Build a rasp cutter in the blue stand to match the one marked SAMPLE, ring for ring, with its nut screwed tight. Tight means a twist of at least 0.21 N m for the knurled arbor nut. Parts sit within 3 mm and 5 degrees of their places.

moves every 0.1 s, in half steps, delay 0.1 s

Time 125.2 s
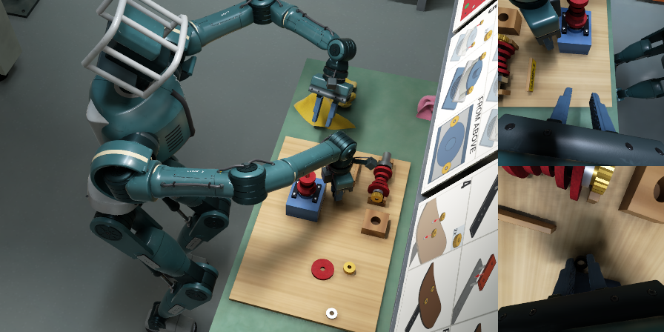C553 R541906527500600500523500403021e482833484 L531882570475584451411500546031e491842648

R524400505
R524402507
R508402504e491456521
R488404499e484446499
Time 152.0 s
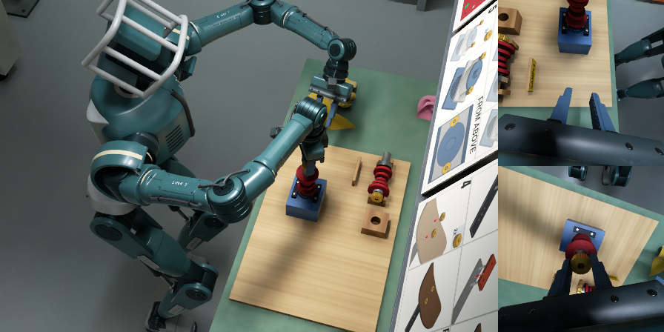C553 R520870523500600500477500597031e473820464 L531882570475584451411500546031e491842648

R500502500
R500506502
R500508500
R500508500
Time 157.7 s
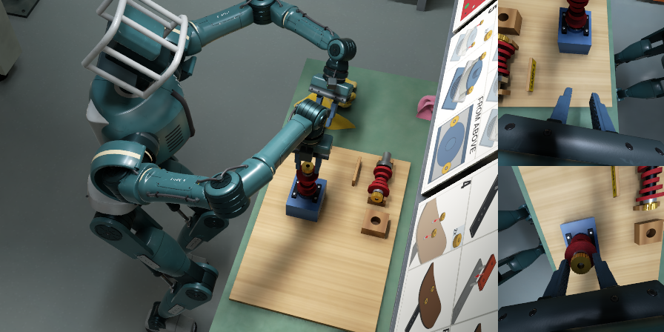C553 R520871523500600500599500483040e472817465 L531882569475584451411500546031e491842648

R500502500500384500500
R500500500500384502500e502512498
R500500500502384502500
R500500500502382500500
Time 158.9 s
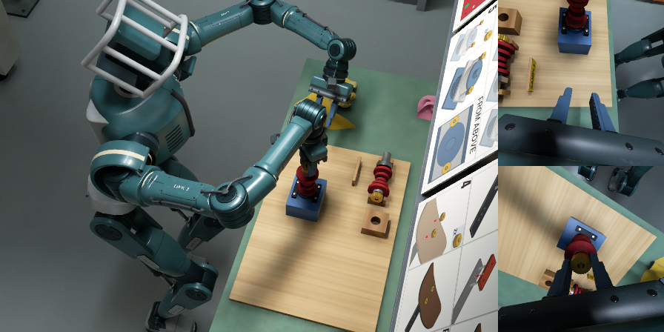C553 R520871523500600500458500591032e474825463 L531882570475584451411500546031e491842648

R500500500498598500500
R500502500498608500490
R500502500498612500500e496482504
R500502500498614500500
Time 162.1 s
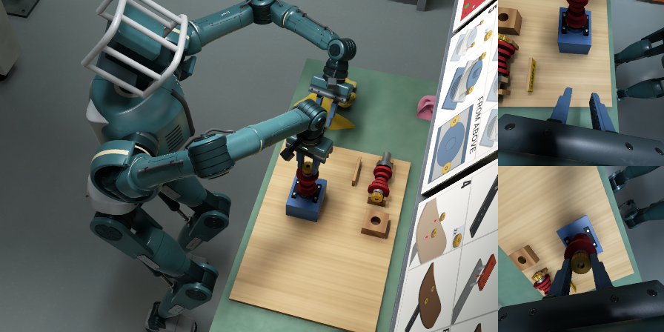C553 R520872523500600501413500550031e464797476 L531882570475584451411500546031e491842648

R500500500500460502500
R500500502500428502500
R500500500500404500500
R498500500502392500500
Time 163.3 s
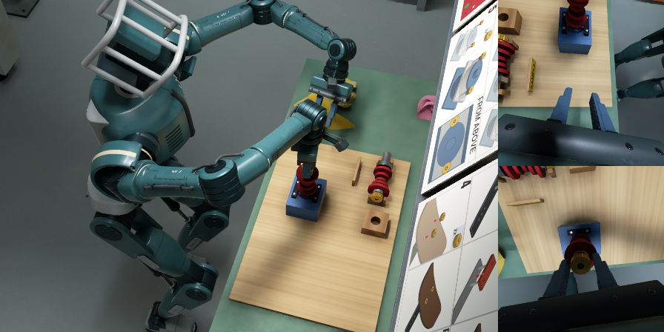C553 R519872523500600500493500400039e469809467 L531882569475584451411500546031e491842648

R500500500500388500500
R500500500502388500500
R500500500502388500500e506516494
R500502500500388502500
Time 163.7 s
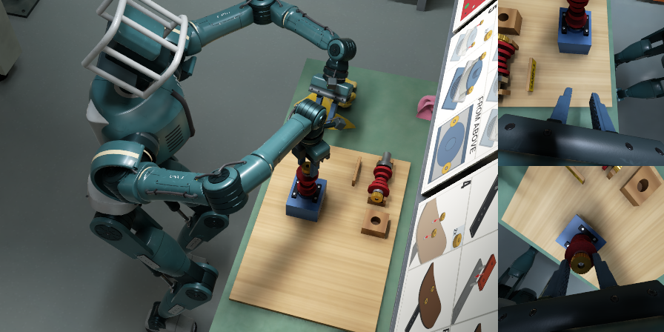C553 R520872523500600500569500427039e471814466 L531882570475584451411500546031e491842648

R500500500500388500500
R500500500502388500500
R500500500502388500500
R500502500500388502500e504512500
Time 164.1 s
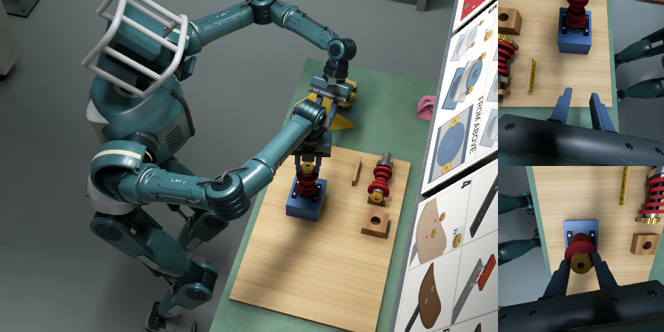C553 R520871523500600500600500501039e472818464 L531882569475584451411500546031e491842648

R500500500500388502500
R500500500500388500500
R500500500502388500500
R500500500502388502500
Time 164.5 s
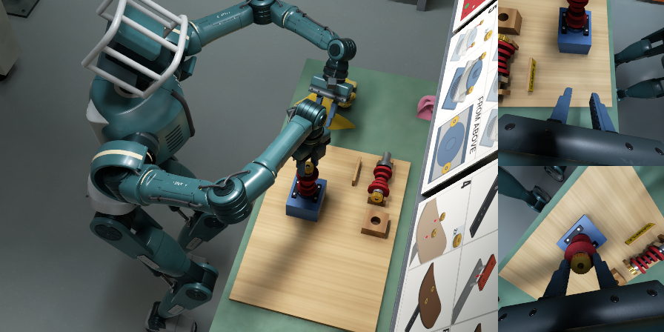C553 R520872523500600500567500575039e473821464 L531882570475584451411500546031e491842648

R500500500500388500500e504510500
R500500500500388500500
R500500500500396500500
R500502500502410502485
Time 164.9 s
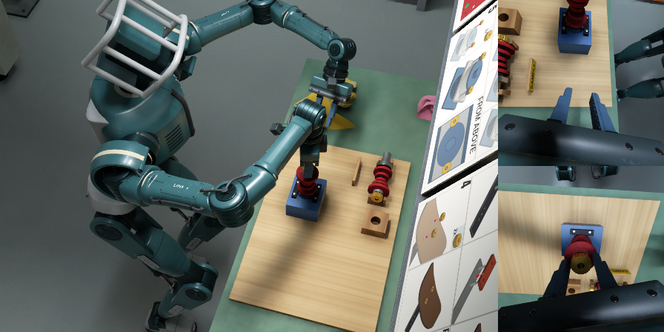C553 R520872523500600500491500600039e474824463 L531882570475584451411500546031e491842648

R500500500500444502500
R500500500500482500500
R500500500500530498500
R500500500500570498500e496486500
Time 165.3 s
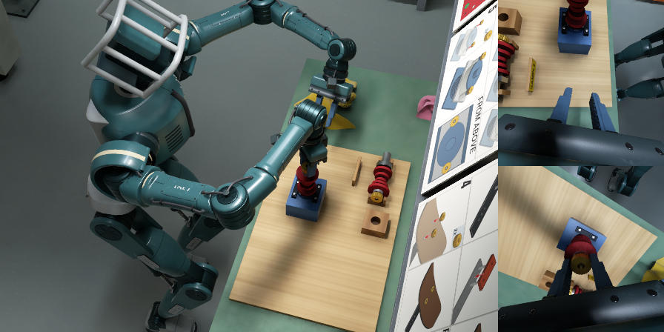C553 R519872523500600500467500594031e474826463 L531882569475584451411500546031e491842648

R500500500498598500500
R500500500498610500490
R500500500498612500500
R500500500498612500500
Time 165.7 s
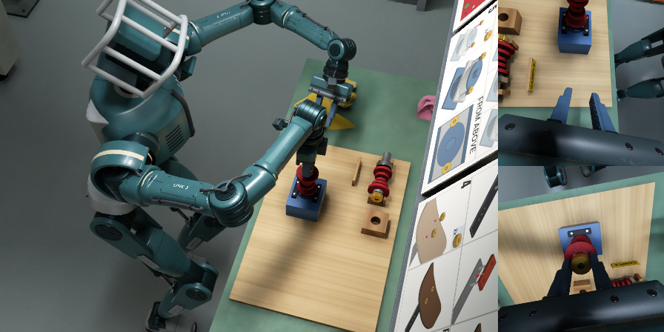C553 R519872523500600501532500595031e473823463 L531882570475584451411500546031e491842648

R500500500498614500500e496480504
R500500500498614500500
R500500500498614500500
R500500500498614500500
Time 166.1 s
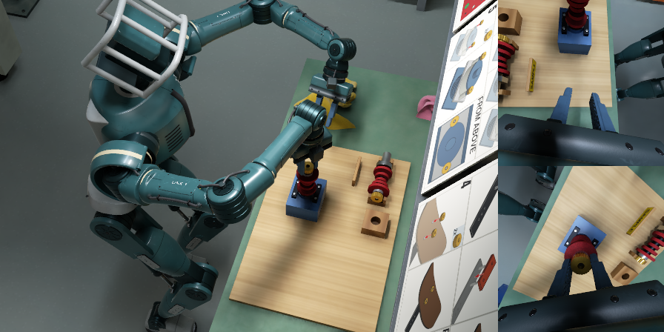C553 R520872523500600501592500540031e473820464 L531882569475584451411500546031e491842648

R500500500496614500500e494478508
R500500498498614500500
R500500500498614502500
R500500500498614502500
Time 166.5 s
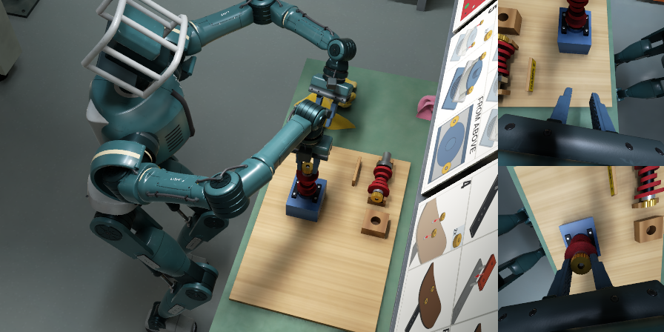C553 R520872523500600500591500459031e471816464 L531882570475584451411500546031e491842648

R500500500498612500500e494478508
R500500500500614500500
R500500500500614500500
R500500500498614500500
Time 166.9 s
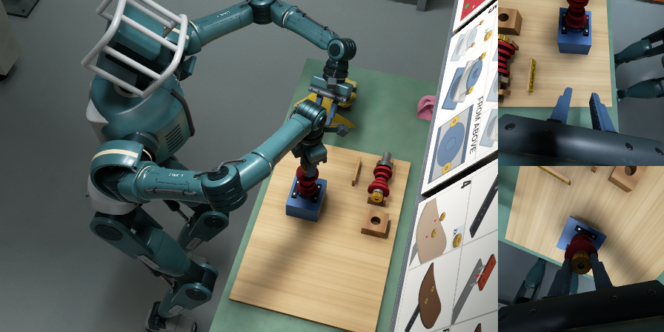C553 R520872523500600500530500405031e470812466 L531882570475584451411500546031e491842648

R500500500498614500500e491474513
R500500500498612500500
R500500500498612500500
R500500498498614500500
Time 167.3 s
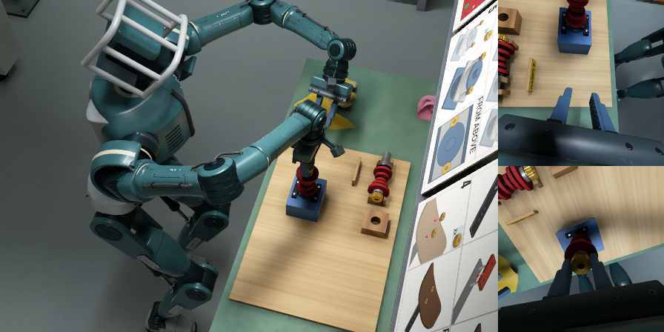C553 R520872523500600501441500419031e468807468 L531882570475584451411500546031e491842648

R500498498498614500500
R500498498498614500500e489470523
R500498500496614502500
R500498500496612502500
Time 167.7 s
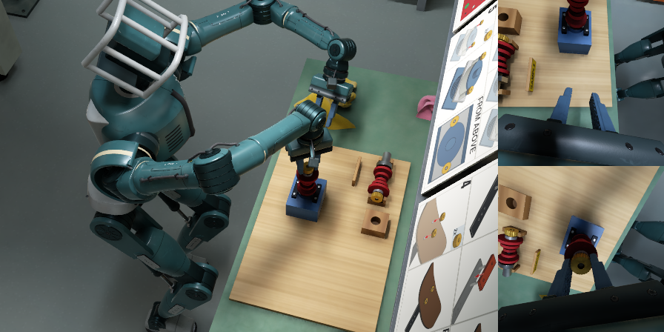C553 R520872523500600501402500479031e467803471 L531882570475584451411500546031e491842648

R500498498498604500500
R500498498498590500500
R500498500498554500500
R500498500500520500500
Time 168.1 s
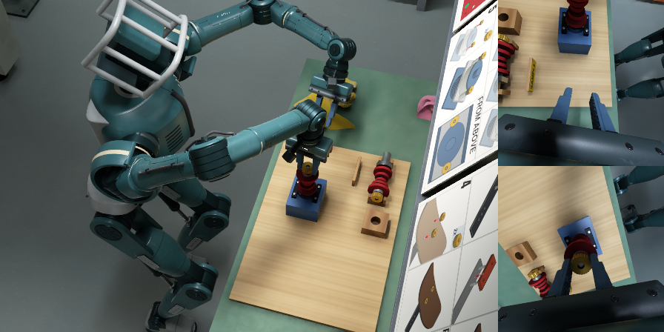C553 R520872523500600500412500548031e465798475 L531882570475584451411500546031e491842648

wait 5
R500496500
hold
hold
R500496500500498500515
R500496500500488500508
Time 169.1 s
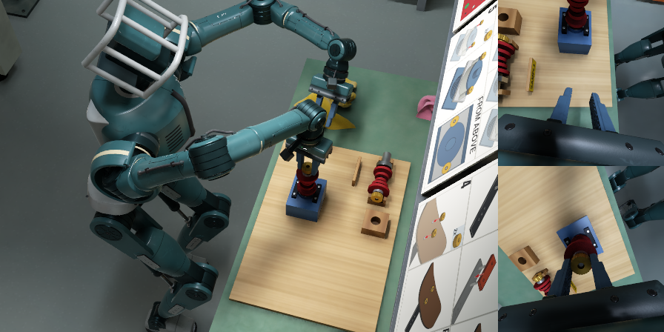C553 R520872523500600500414500551031e464797476 L531882569475584451411500546031e491842648

R500498500500458502500
R500502500500426502500
R500502500500404500500
R500502500500394500500
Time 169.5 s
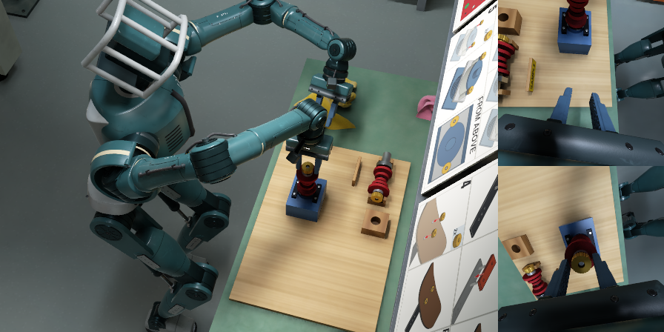C553 R520872523500600500401500515039e466800473 L531882569475584451411500546031e491842648

R500502500502388500500
R500502500502388500500e509522483
R500500498500388500500
R500500500500388500500
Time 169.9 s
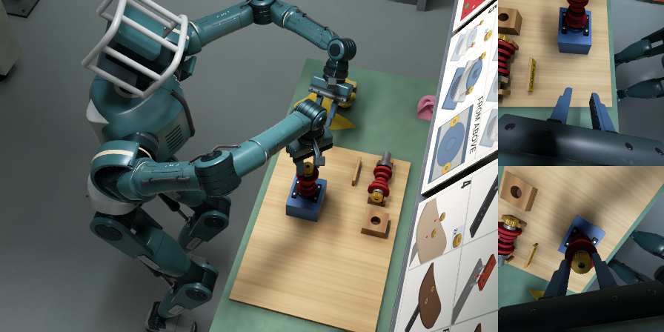C553 R520872523500600501416500446039e467804470 L531882569475584451411500546031e491842648

R500500500500386502500
R500500500502386500500
R500500500502388500500
R498502500500388500500e506516494
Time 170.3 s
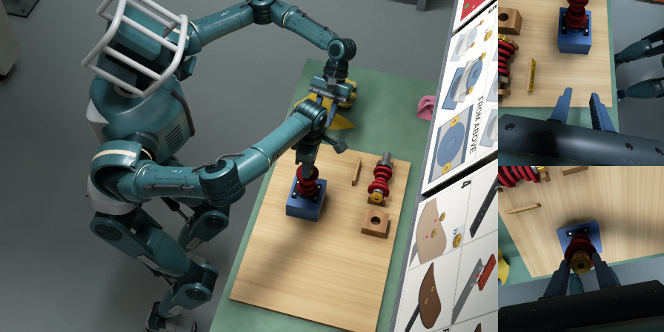C553 R520872523500600500483500401039e469810467 L531882570475584451411500546031e491842648

R500502500500388500500
R500500500500388502500
R500500500502388502500
R500500500502388500500
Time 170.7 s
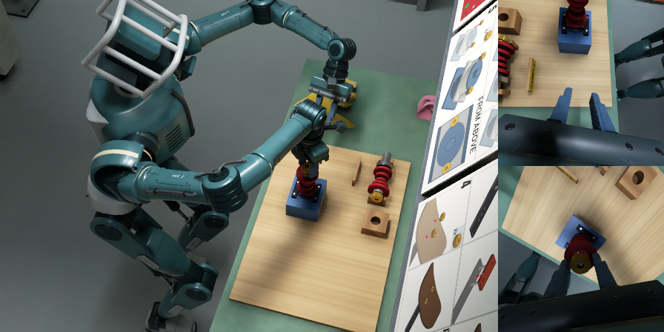C553 R520872523499600500569500427039e471815465 L531882570475584451411500546031e491842648

R500500500502386500500e504514496
R500500500500386500500
R500500502500388500500
R500500502502388500500
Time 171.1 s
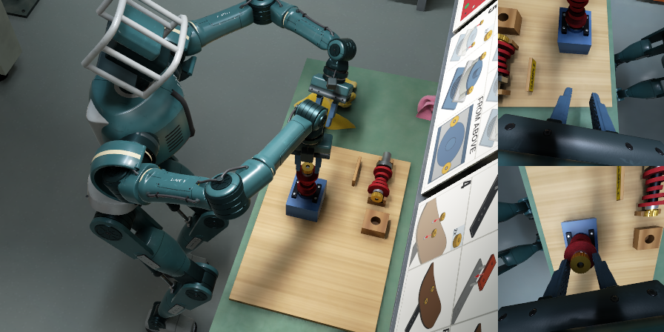C553 R520872523500600500600500492039e472818464 L531882570475584451411500546031e491842648

R500500500502388502500
R500500500500388502500e504512500
R500500500500388500500
R500500500502386500500
